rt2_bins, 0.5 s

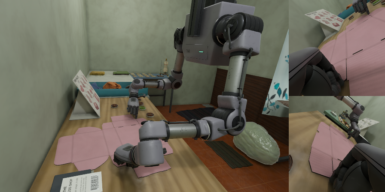R 339 -202 792, 5 25 -97, 17 95 26, 0, tips 21 44 80, 20 44 123, 5 44 75, -11 40 66, -27 38 60. L 461 223 792, 10 -24 -97, -41 88 -26, 0, tips 21 -44 80, 20 -47 124, 5 -44 74, -11 -40 67, -27 -38 60. Base. Camera 544 727 1256, -26 -92 -31, -97 25 6

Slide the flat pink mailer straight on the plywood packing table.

0 118 124 128 128 128 128 255 128 128 128 128 130 129 128 128 128 128 128 128 128 128 128 146 109 128 127 127 139 255 128 128 128 128 127 128 128 128 128 128 128 128 128 128 128 128 128 128
